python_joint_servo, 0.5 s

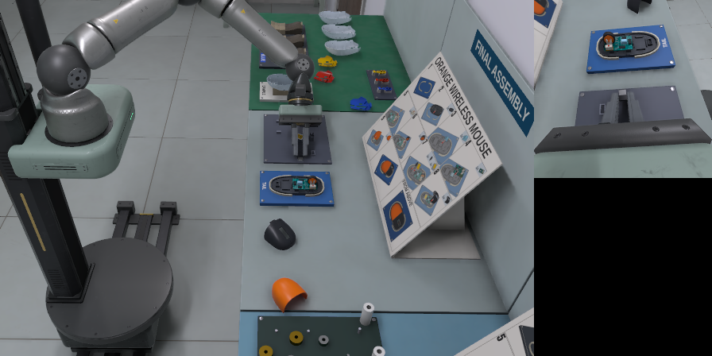R joints -49 70 -55 87 9 51 99, 605 -1 821, 1 -71 -71, -100 -2 0, 14. Torso joints 498. Base. Camera 494 -1045 1648, 2 75 -66, 100 0 2
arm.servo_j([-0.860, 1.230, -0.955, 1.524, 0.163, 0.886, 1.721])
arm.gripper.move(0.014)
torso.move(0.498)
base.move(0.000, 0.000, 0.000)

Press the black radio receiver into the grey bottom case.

arm.servo_j([-0.787, 0.978, -0.866, 1.709, 0.150, 0.679, 1.443])
arm.gripper.move(0.009)
